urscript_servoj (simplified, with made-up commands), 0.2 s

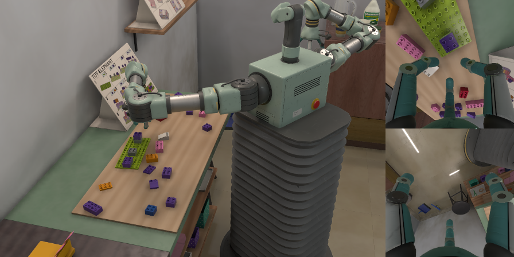R joints 122 90 -88 130 -133 155 91, 261 -428 239, 0 0 -100, 37 93 0, 142, tips 0 -82 147, 71 41 147, -71 41 147. L joints 84 63 -82 98 -128 115 40, 474 388 90, -3 -2 -100, 73 68 -4, 50, tips 0 33 146, 29 -16 146, -28 -16 146. Torso joints 345. Base. Camera -963 1225 1056, 68 -52 -52, -62 -78 -3
right: servoj([2.1251, 1.5758, -1.5291, 2.2687, -2.3216, 2.7038, 1.5840])
right: rq_move(0)
right: set_thumb([0.000, -0.082, 0.147])
right: set_index([0.071, 0.041, 0.147])
right: set_middle([-0.071, 0.041, 0.147])
left: servoj([1.4675, 1.0921, -1.4302, 1.7050, -2.2423, 2.0099, 0.6897])
left: rq_move(166)
left: set_thumb([0.000, 0.033, 0.146])
left: set_index([0.029, -0.016, 0.146])
left: set_middle([-0.028, -0.016, 0.146])
set_torso([0.345])
set_base([0.000, 0.000, 0.0000])

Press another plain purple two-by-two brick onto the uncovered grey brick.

left: servoj([1.4765, 0.9601, -1.4090, 1.7528, -2.2666, 2.0543, 0.8592])
left: set_middle([-0.028, -0.017, 0.146])
set_base([0.000, 0.000, -0.0003])
